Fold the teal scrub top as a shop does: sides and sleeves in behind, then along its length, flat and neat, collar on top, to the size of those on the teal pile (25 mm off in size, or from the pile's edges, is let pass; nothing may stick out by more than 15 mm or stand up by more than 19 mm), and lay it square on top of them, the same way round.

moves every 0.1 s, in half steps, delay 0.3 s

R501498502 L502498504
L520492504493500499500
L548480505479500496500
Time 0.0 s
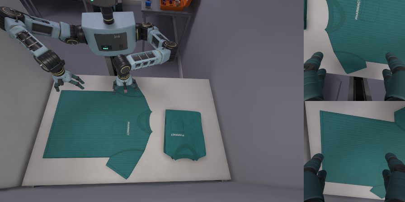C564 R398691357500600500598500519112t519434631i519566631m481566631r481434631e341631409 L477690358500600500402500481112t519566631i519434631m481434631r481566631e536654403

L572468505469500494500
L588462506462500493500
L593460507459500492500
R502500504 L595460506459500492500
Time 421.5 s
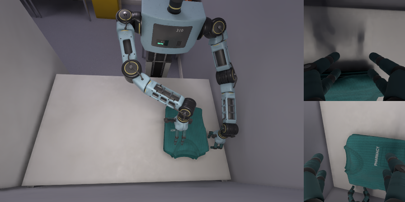C564 R553701300501597474497526596112t519434631i519566631m481566631r481434631e488644356 L627745297501599484504484401054t518535631i519465631m481465631r481535631e624669380

L461428502
L454432501
L450436501
L446442502
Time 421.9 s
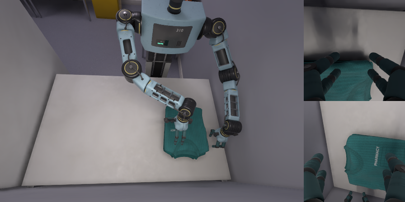C564 R553701300501597474497526596112t519434631i519566631m481566631r481434631e488644356 L623733297501599484504484401054t518535631i519465631m481465631r481535631e628668382

L446448502
L448456501
L452464502
L466476502
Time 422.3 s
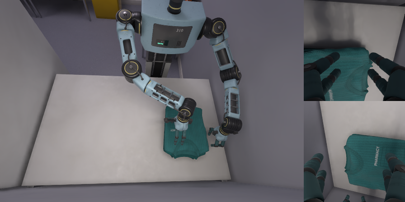C564 R553701300501597474497526596112t519434631i519566631m481566631r481434631e488644356 L615723296501599484504484401054t518535631i519465631m481465631r481535631e628667381

L481486502
hold
hold
hold
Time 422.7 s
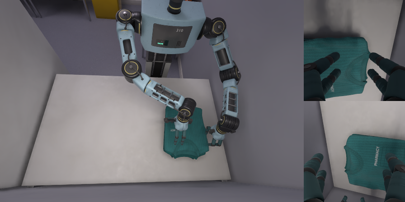C564 R553701300501597474497526596112t519434631i519566631m481566631r481434631e488644356 L609718296501599484504484401054t518535631i519465631m481465631r481535631e627667380

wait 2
R496498502e502502499 Le494510496
Re502506499 L499496503e496516495
R497496503e501512497 Le498520495
R497496503e501516497 Le501524493
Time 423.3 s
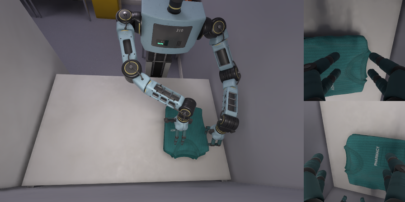C564 R553701300501597474497526596112t519434631i519566631m481566631r481434631e488644356 L608717296501599484504484401054t518535631i519465631m481465631r481535631e626667379

Re501520497 Le503526492
Re501524497 Le502530490
Re503528497 Le502532490
Re503528497 Le501534488
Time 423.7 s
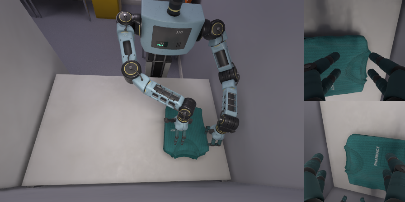C564 R553701300501597474497526596112t519434631i519566631m481566631r481434631e488646356 L608717296501599484504484401054t518535631i519465631m481465631r481535631e627671379

Re504530498 Le501536488
Re505530498 Le501536487
Re506530499 Le499538487
Re506530499 Le498536486
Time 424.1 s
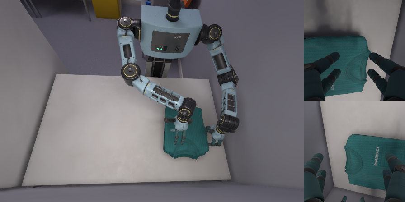C564 R553701300501597474497526596112t519434631i519566631m481566631r481434631e487651355 L609717296501599484504484401054t518535631i519465631m481465631r481535631e628676378

Re506528499 Le498534486
Re507526501 Le499530487
R497500503e507522501 Le497526488
Re507518501 L497500503e496522491
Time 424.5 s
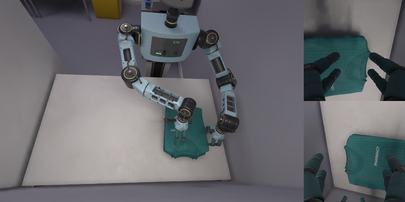C564 R553701300501597474497526596112t519434631i519566631m481566631r481434631e487655355 L609717296501599484504484401054t518535631i519465631m481465631r481535631e628683376

Re507514501 Le496516491
L496500502
hold
hold
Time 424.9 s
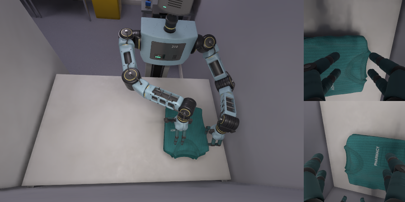C564 R553701300501597474497526596112t519434631i519566631m481566631r481434631e488658355 L609717296501599484504484401054t518535631i519465631m481465631r481535631e628687375

hold
L499500503500508500500t500495500i500505500m500505500r500495500
L502500504500514500500t500497500i500504500m500504500r500496500
L503500503500522500500t500488498i500519496m500519496r500481496
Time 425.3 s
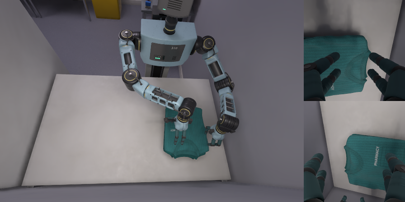C564 R553701300501597474497526596112t519434631i519566631m481566631r481434631e488659355 L608717296501599484504484401054t518535631i519465631m481465631r481535631e628687375

L506500504500526500500t500495500i500505500m500505500r500495500
L508500503500528500500t500496501i500504501m500504501r500496501
L507500501500530500500t500498500i500503500m500503500r500497500
L505502502502532499500t500487496i500520494m500520494r500480494
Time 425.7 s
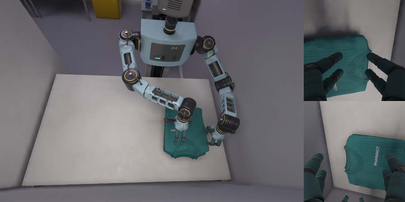C564 R553701300501597474497526596112t519434631i519566631m481566631r481434631e488659355 L609717296499599485494485401034t518526630i519477629m481476629r481524629e629687375

L505502502501536497500t500496499i500506499m500506499r500494499
R496500502 L506504504501538497500t500501501i500496501m500496501r500504501
L508506503499540498500
L508508503500542500500
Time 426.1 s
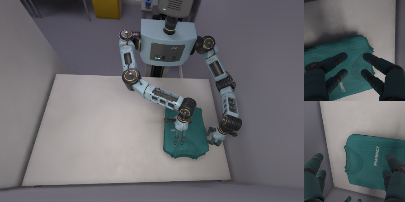C564 R553701300501597474497526596112t519434631i519566631m481566631r481434631e488659355 L610718296497599486476485404016t518518628i519486628m481486628r481514628e630686375

L508508503500542500500i500496501
L508510503502544499500
L507512501502544499500
L507514501501544497500
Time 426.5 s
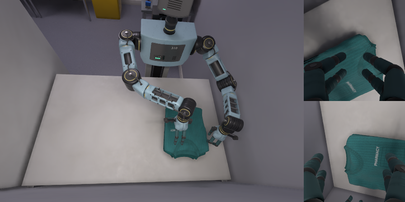C564 R553701300501597474497526596112t519434631i519566631m481566631r481434631e488659355 L612719296494599487455486412032t518524631i519476631m481476631r481524631e632685376

L505516502499546498500
L505518502499546498500
L506520504502546499500e493502494
L506522504502546499500e490504493
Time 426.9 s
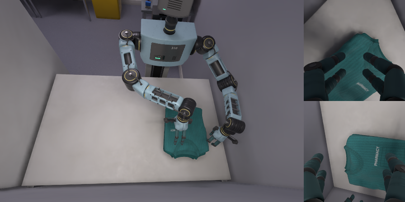C564 R553701300501597474497526596112t519434631i519566631m481566631r481434631e488659355 L613722296492599489434487426032t518524631i519476631m481475631r481524631e632684376

L505524502502546499500
L505526502499544498500
L503526503499544498500
L503526503499542498500
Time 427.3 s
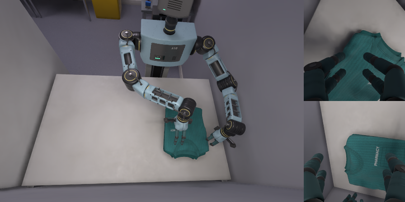C564 R553701300501597474497526596112t519434631i519566631m481566631r481434631e488659355 L615725296490599493417488446032t518524631i519476631m481475631r481524631e631684375

L503528503502542499500
L503530501502540499500
L503530501502538499500
L501528502499536498500
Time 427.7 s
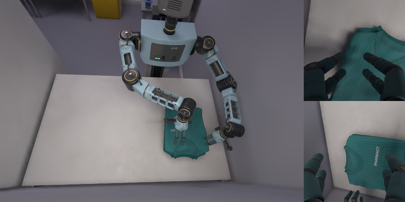C564 R553701300501597474497526596112t519434631i519566631m481566631r481434631e488659355 L615730296489599495406488467032t518524631i519476631m481475631r481524631e631684375

L502528504499534498500
L502532504499528498500
L502538504500520500500
L500548504
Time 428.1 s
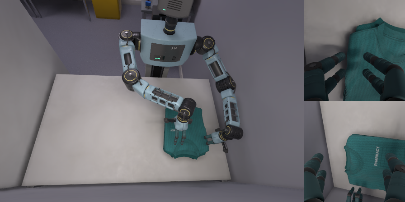C564 R553701300501597474497526596112t519434631i519566631m481566631r481434631e488659355 L616735296489599498401489488032t518524631i519476631m481475631r481524631e629685374

L499554503
L499542503
hold
hold
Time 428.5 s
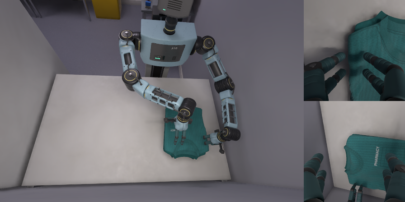C564 R553701300501597474497526596112t519434631i519566631m481566631r481434631e488659355 L616743296489599500401489496032t518524631i519476631m481475631r481524631e628686374

hold
hold
L499504503
L499510503
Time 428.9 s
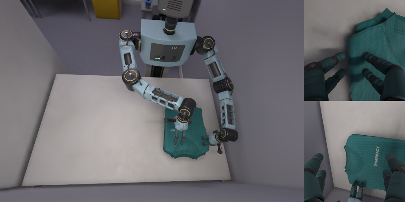C564 R553701300501597474497526596112t519434631i519566631m481566631r481434631e488659355 L617746296489599500401489496032t518524631i519476631m481475631r481524631e627687374

L499514503
L497514503
L497510503
Lt500501500
hold
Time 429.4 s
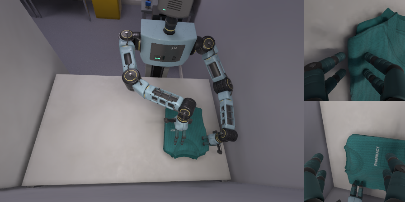C564 R553701300501597474497526596112t519434631i519566631m481566631r481434631e488659355 L617748296489599499401489496032t518524631i519476631m481475631r481524631e626687373

hold
hold
Lt500500501r500500501
L499500503
hold
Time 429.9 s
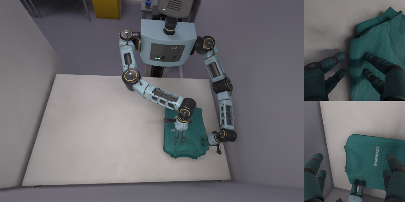C564 R553701300501597474497526596112t519434631i519566631m481566631r481434631e488659355 L617749296489599499401489496033t518525632i519476631m481475631r481524631e626688373

hold
Lr500501500
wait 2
Lt500496499i500502500m500501500r500498500
Lt500494499i500505500m500504500r500495500
hold
Lt500495500i500505500m500504500r500495500
L499500503t500495500i500505500m500504501r500495500
Lt500495500i500505500m500504500r500494499
Lt500495500i500505500m500504500r500494500
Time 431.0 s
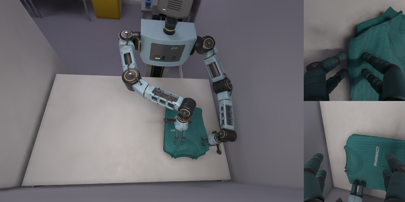C564 R553701300501597474497526596112t519434631i519566631m481566631r481434631e488659355 L616749296489599499401489496024t518520631i519480631m481479631r481521631e626688373

Lt500495500i500505500m500505500r500494500
Lt500494500i500505500m500505500r500494500
Lt500494499i500505500r500493499
Lt500493499i500505500m500505500r500493499
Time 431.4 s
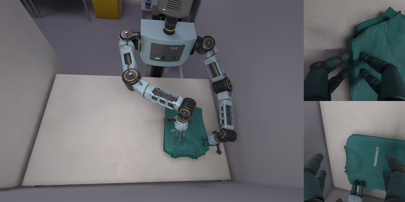C564 R553701300501597474497526596112t519434631i519566631m481566631r481434631e488659355 L616749296489599499401489496015t518516632i519485631m481483631r481518632e626688373

Lt500493499i500505500m500505500r500493499
Li500505500m500505500
Lt500499500i500506500m500505500r500493500
Lt500500499i500507499m500505500r500493499
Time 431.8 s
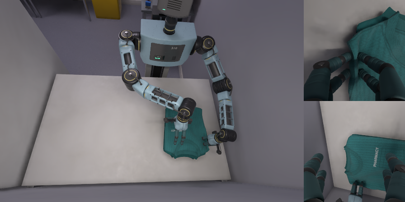C564 R553701300501597474497526596112t519434631i519566631m481566631r481434631e488659355 L616749296489599499401489496006t518511632i519489631m481488631r481513632e626688373

Li500508499m500506500r500497499
Li500508499m500506500
Li500508498m500507499
Li500503498m500507499
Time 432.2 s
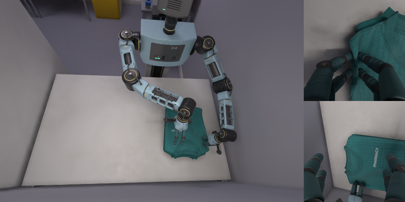C564 R553701300501597474497526596112t519434631i519566631m481566631r481434631e488659355 L616748296489599499401489496005t518513632i519492632m481491632r481512633e626688373

Lt500490496i500515492m500513493r500485493
Lt500480490i500530481m500527482r500469483
Lt500471482i500541467m500538468r500457469
Lt500471482i500541466m500538467r500457468
hold
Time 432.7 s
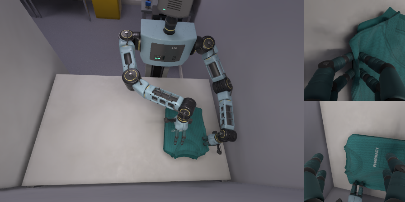C564 R553701300501597474497526596112t519434631i519566631m481566631r481434631e488659355 L617749296489599499401489496002t518513631i519495632m481495631r481513632e626688373

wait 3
L496502502
L493502503
L490502502
L486502504
L484500503
L481500502
L479500503
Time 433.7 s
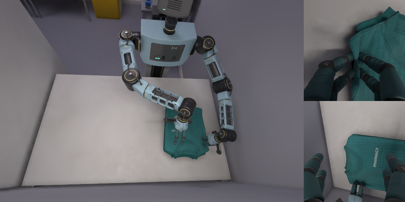C564 R553701300501597474497526596112t519434631i519566631m481566631r481434631e488659355 L616749296489599499401489496001t519512631i519495632m481495631r481512632e626688373

L479500503
L479500503
L481500502
L481500502
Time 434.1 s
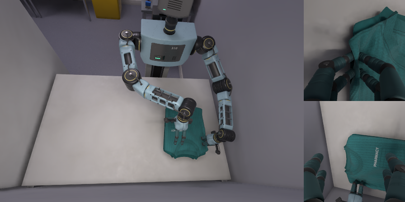C564 R553701300501597474497526596112t519434631i519566631m481566631r481434631e488659355 L614748296489599499401489496001t518512631i519495632m481495631r481512632e625688373

L481500502
L483500501
L486500502
L488500503
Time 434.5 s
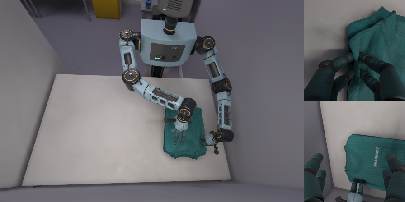C564 R553701300501597474497526596112t519434631i519566631m481566631r481434631e488659355 L612748296489599499401489496001t518512631i519495632m481495631r481512632e625688373

hold
hold
hold
hold
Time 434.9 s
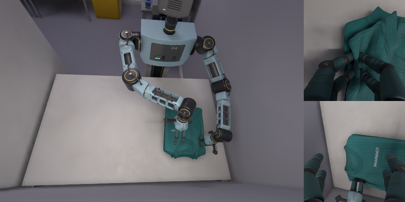C564 R553701300501597474497526596112t519434631i519566631m481566631r481434631e488659355 L610748296489599499401489496001t518512631i519495632m481495631r481512632e624688373

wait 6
L499500503t500474485i500537470m500535471r500460472
L501498502t500487493i500519486m500517487r500477486
L503496503t500506499i500491498m500490498r500503497
L508494503t500515500i500478499m500478500r500515499
L512492503t500517501i500475500m500476500r500518500
R499498503 L515490504t500514501m500479501r500516501
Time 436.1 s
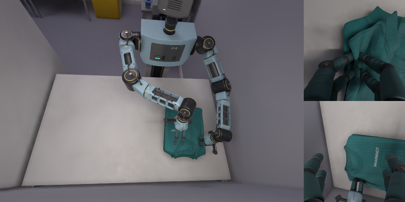C564 R553701300501597474497526596112t519434631i519566631m481566631r481434631e488659355 L610748296489599499401489496002t518512630i519494631m481494631r481512631e625688373

L515488504t500505500i500492500m500491500r500507500
L515484504t500500501m500499500r500502500
L514478502t500499500i500501500r500499500
L512472503t500494499i500509499m500509499r500491499
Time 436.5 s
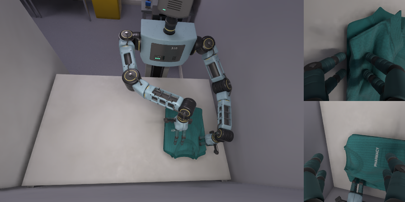C564 R553701300501597474497526596112t519434631i519566631m481566631r481434631e488659355 L612747296489599499401489496041t519529631i519472631m481472631r481527631e626688373

L510466502t500489497i500517496m500517496r500482496
L505458502t500500501i500500501m500500501r500501500
L503450503t500504501i500495501m500495501r500506501
L501442502
